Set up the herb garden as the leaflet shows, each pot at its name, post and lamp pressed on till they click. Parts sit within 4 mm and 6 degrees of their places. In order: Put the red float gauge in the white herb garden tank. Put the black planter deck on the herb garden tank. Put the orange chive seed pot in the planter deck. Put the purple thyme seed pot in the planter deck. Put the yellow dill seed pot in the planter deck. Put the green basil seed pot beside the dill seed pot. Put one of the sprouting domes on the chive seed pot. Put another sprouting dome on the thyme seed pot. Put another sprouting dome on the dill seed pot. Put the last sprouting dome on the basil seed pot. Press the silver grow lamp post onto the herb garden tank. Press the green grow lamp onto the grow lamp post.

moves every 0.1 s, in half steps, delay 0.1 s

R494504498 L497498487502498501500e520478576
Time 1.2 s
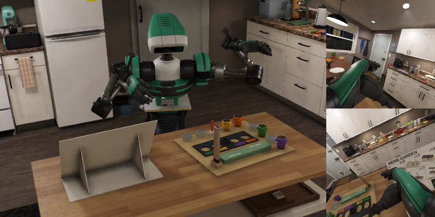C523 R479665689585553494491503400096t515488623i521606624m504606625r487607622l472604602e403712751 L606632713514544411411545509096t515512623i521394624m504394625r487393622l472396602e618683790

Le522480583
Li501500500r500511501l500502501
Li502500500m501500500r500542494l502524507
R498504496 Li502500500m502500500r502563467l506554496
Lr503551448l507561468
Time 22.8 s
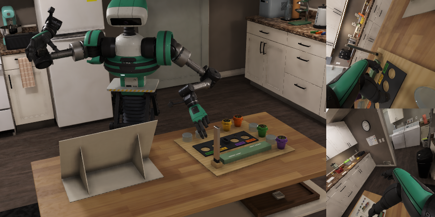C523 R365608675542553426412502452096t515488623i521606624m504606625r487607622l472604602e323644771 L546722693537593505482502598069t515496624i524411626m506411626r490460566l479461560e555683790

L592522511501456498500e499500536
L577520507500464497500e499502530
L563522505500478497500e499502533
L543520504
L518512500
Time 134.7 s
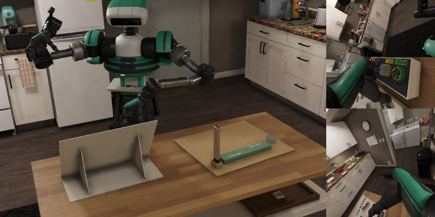C523 R365608675542553426412502452096t515488623i521606624m504606625r487607622l472604602e323644771 L457705689490593464597500474055t515501625i515406626m506456574r490460566l479460559e546663745

L596510481498458499500
L596510481498460499500
L595510480500460497500
L595508480500460497500
L595510480500460497500
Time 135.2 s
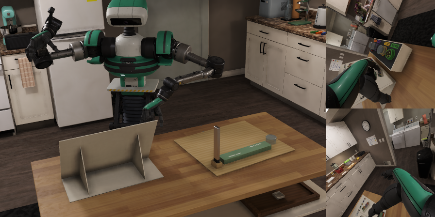C523 R365608675542553426412502452096t515488623i521606624m504606625r487607622l472604602e323644771 L483706685505592462599499510055t515501625i515406626m506456574r490460566l479460559e559655759

L595510480498460499500
L593510478498458499500
L593510481500458497500
L593510481500460497500
L592510480500460497500
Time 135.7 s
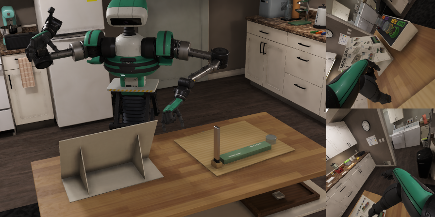C523 R365608675542553426412502452096t515488623i521606624m504606625r487607622l472604602e323644771 L509707680519592465589498545055t515501625i515406626m506456574r490460566l479460559e565647771

L592512483500460497500
L593512488500460497500
L595514495500460497500
L592516501500460497500
L592520508500460497500
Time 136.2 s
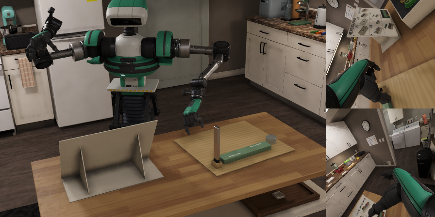C523 R365608675542553426412502452096t515488623i521606624m504606625r487607622l472604602e323644771 L535709678531591473568498573055t515501625i515406626m506456574r490460566l479460559e567640778

L592520514498458496500
L592520517498458496500e506466544
L592520517500460497500
L594518515500460497500
L595522517500460497500
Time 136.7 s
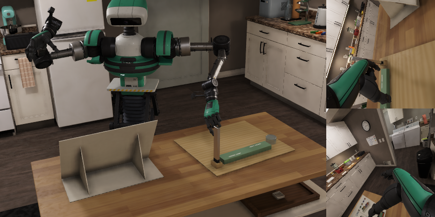C523 R365608675542553426412502452096t515488623i521606624m504606625r487607622l472604602e323644771 L561712683540590485537499593055t515501625i515406626m506456574r490460566l479460559e568635784

L594520515500458497500
L594520515500458497500
L594518515498460496500
L597518515498460496500
L597518515498460499500
